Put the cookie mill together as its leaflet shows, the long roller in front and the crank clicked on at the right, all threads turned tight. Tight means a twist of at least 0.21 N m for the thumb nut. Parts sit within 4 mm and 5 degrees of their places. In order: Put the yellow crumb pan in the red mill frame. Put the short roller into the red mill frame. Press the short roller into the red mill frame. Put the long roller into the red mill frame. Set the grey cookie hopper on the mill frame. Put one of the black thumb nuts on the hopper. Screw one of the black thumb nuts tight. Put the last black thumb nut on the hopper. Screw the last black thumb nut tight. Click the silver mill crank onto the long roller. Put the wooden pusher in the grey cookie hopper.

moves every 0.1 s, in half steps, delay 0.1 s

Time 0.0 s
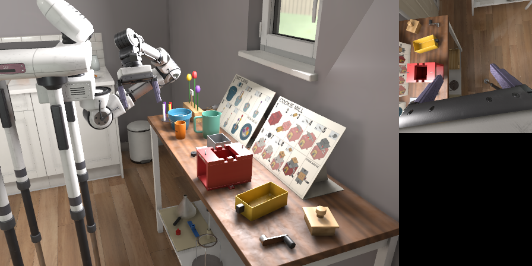C523 R451591528525587457414499449110e464583629

hold
R500494500
R500482500e500482500
R500464500e500464500
R500452500e500454500
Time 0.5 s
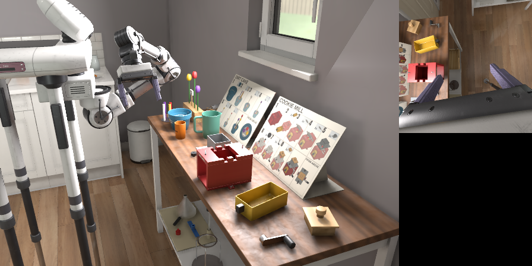C523 R451587528525587457414499449110e464579628

R500448500e498452498
R500454500e498456498
R500462500e500460500
R500470500e502464502
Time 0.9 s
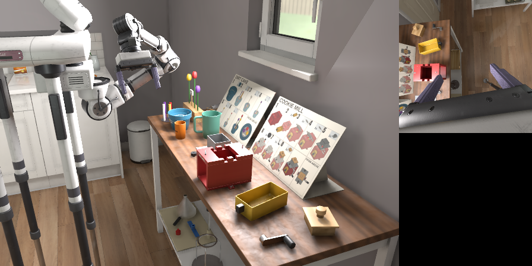C523 R451577528525587457414499449110e464570628

R500484500e503476503
R500496500e502494502
hold
hold
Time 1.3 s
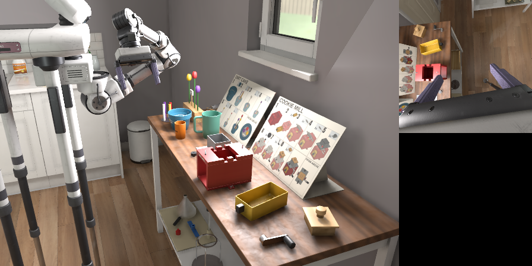C523 R451575528525587457414499449110e464567629

hold
R521510485502494502460
R546524469503486503460
R569538458505478503460
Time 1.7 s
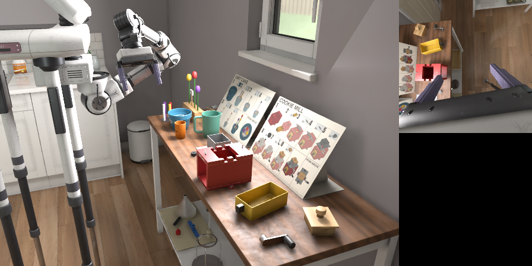C523 R455577525526587459416499445110e465566627

R576546454507472503500
R573554461507466503500e520504459
R566560473507462503460e529524457
R554564486507462503460e520516469
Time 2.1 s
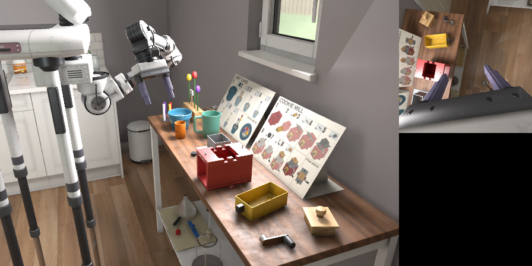C523 R471588517531590471432500427070e468567618

R546564494506462501500e506500480
R545562492503460497500e503494479
R552562486503460497500e509500467
R561562478503462495500e524526452
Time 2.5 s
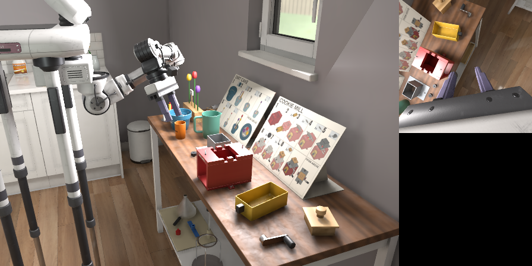C523 R479600516537591483452503412044e469567615

R566562473503462495500e527534445
R565562471503462493500e520524442
R567562471503462493500
R567562471502462491500
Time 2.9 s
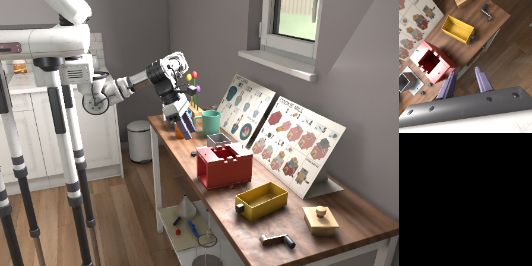C523 R495616509544590498482507402044e475572601

R569562470502462491500
R569562470502462489500
R569562470501462487500
R569562468501464485500
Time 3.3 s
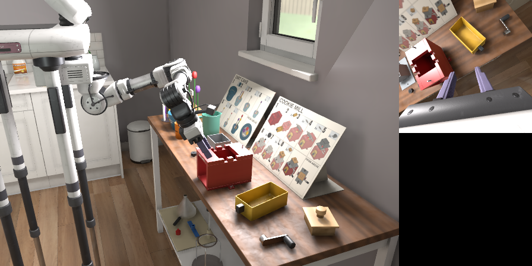C523 R508628504548587512508509401044e476576590

R569560468498464484500e500528426
R569560468498464482500
R567560469498466482500
R565562469500468482500
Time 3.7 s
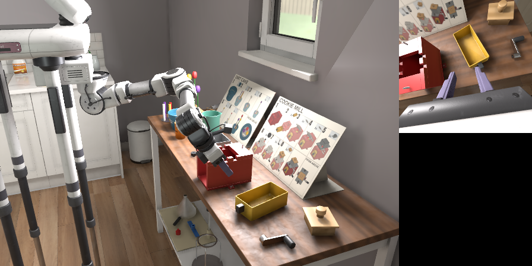C523 R525642497553580527538506408044e476585570

R561556472500468482500
R548546477499474486500
R535534482498482490500
R520518489499490494500
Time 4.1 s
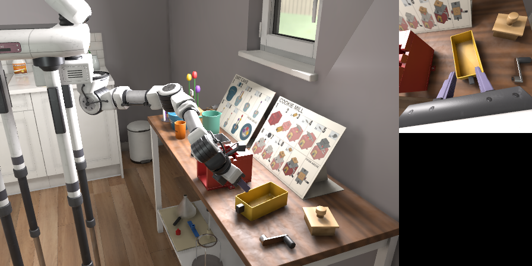C523 R535651492555575537555501416044e474593557

hold
hold
hold
R491526496500502500500
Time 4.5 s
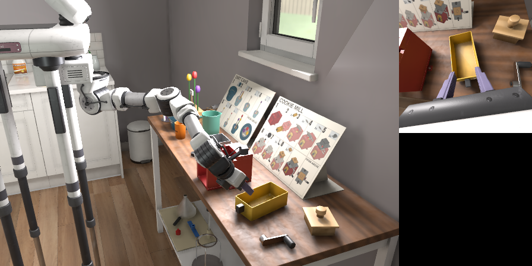C523 R536653491555574538557500418044e472596553

R482552494
R482564494500502500500
R489562496
R494554501
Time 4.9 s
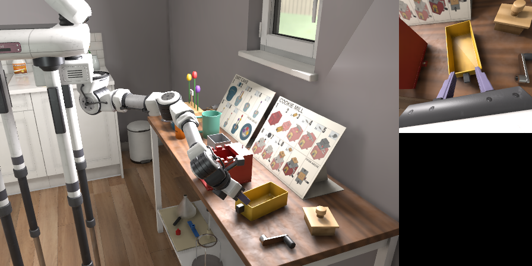C523 R533665490556574537556500417044e472602553

R500544502
R505540503
R504536501
R502522502
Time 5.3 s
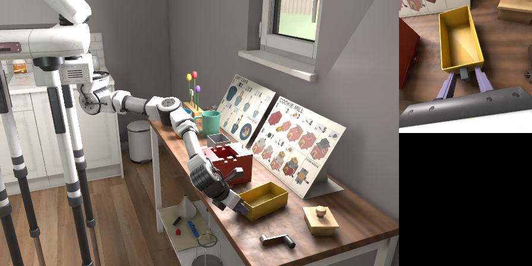C523 R534674491556574538556500417044e472606552

R500508500
hold
hold
R500500500500502500460
R500500500500500500460
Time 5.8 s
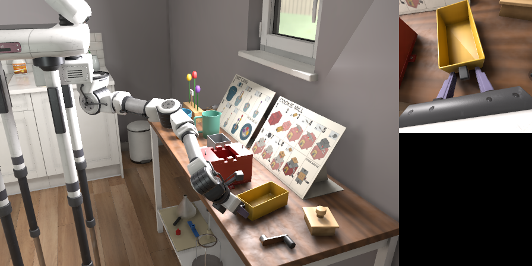C523 R534675491556574537556500417044e472607552

R502498500500500500460
R500500500500500500463
R500500500
hold
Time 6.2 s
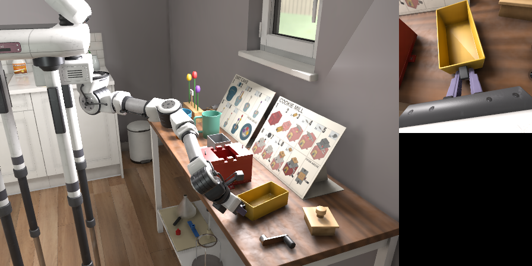C523 R534675491556574537555500417017e472607552

hold
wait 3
R498472498
R490446494500502500500
R467440479499510496500
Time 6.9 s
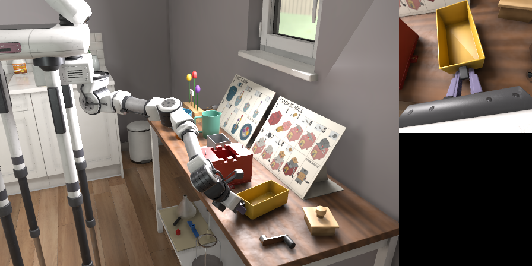C523 R533669490556574537555500416017e473604553

R438454462499516494500
R421470448499522494500
R411486442499524494500
R407494441499524494500
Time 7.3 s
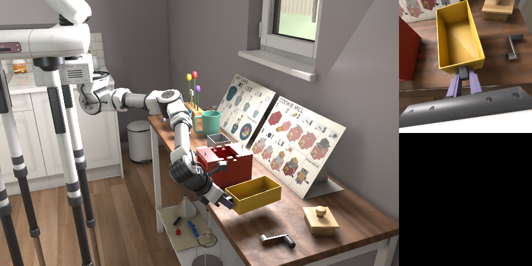C523 R517663480564572526541497409017e472598553

R409494440498524492500
R407494439496524493500
R407494441497524495500
R407492441499524494500
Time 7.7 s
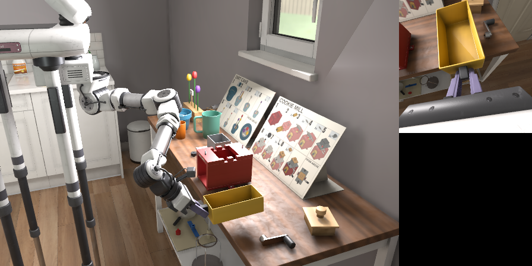C523 R497661467571569513524493403017e469596547

R408492438498524492500
R407494439500524490500
R407494441499522488500
R407492441501522485500
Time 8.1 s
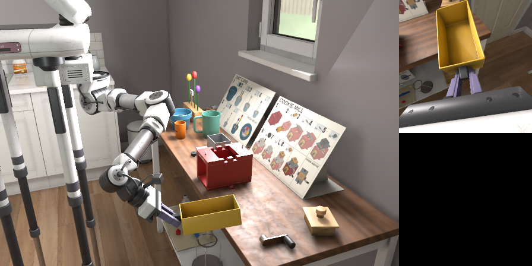C523 R477660454577564499507491401017e462595537

R409490440501522485500
R407490441501520485500
R407492441500520484500e438498442
R407492441502520483500
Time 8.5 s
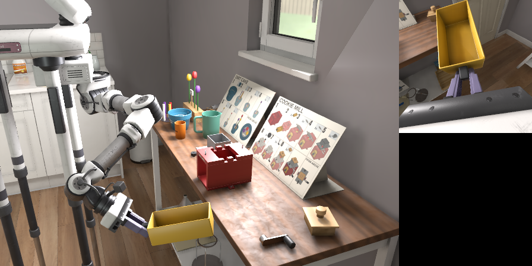C523 R457658442582555488490492401017e450595524

R407490439502520483500
R405492441502520483500
R405492441500522484500
R409492442501520485500
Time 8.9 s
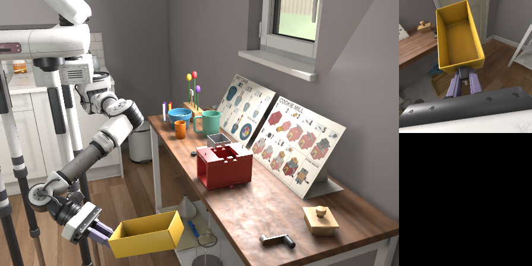C523 R439656430586547477477496403017e439596516

R416492445501518485500
R431494456501516487500
R448494469500512490500
R472496484
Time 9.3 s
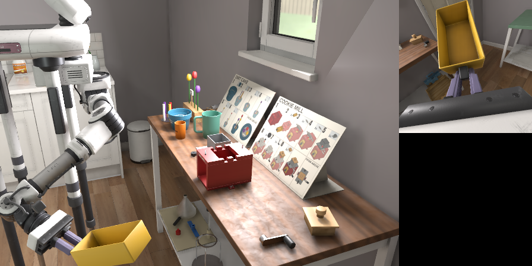C523 R422655419586538466464500407017e422599507

hold
hold
R500500500
hold
B501502501
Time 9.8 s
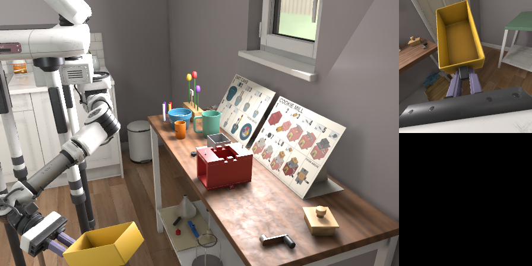C523 R420655419586537466463500407017e421600507

B504507502
B506512503
B509517504
B511522505
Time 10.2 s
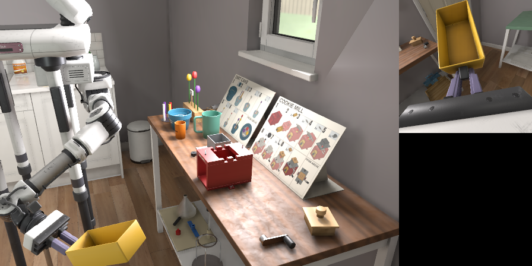C523 R422655423586537466464500407017e422600512

B513526506
B515530506
B517534507
B519537508
